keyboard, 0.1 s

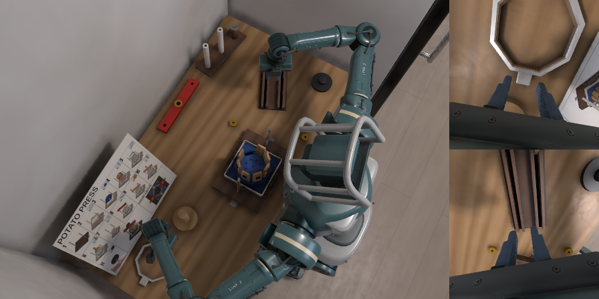R 139 1447 806, -1 100 -1, 100 1 2, 24. L -255 1564 225, 1 100 -1, -89 1 46, 44. Base. Camera 1607, -3 94 34, 100 3 0

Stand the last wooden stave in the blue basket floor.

R> d10 f1 w25 e1
